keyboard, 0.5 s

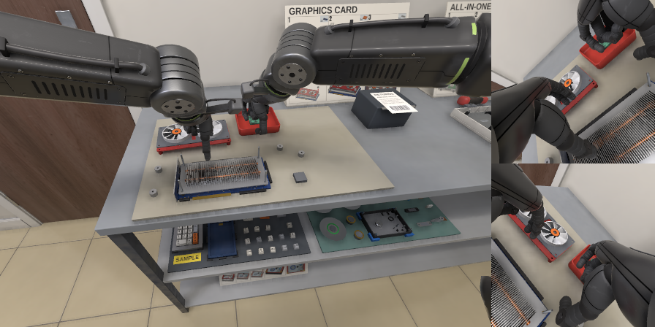R 14 293 413, -7 99 -8, -42 4 91, 31, tips 13 9 91, 13 69 91, 5 36 62, -8 34 56, -18 33 50. L -85 303 368, 4 100 -3, 12 -3 -99, 72, tips 13 3 105, 20 -82 105, 5 -82 106, -8 -34 55, -18 -33 50. Base. Camera 386, 0 71 71, 100 0 0

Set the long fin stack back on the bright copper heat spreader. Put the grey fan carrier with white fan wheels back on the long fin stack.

R> a80 f8 w62 k4 e4 j4 L> a75 w79 k1 e1 l8
